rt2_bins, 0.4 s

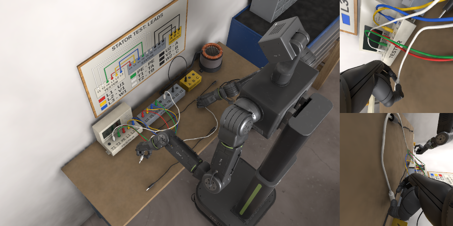R 405 -24 864, 69 -2 -72, 3 100 0, 10, tips 14 23 91, 15 56 92, 6 37 62, -8 34 56, -18 33 50. L 385 429 882, -15 46 -88, -95 -32 0, 2, tips 15 -29 91, 16 -48 92, 6 -38 53, -9 -35 47, -18 -35 43. Base. Camera -181 824 2383, 37 -38 -85, -72 -70 1

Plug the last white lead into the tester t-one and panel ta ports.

0 128 128 123 128 128 128 222 128 128 128 128 128 128 128 128 128 128 128 128 128 128 128 128 128 128 128 128 128 254 128 128 128 128 128 128 128 128 128 128 128 128 128 128 128 128 128 128
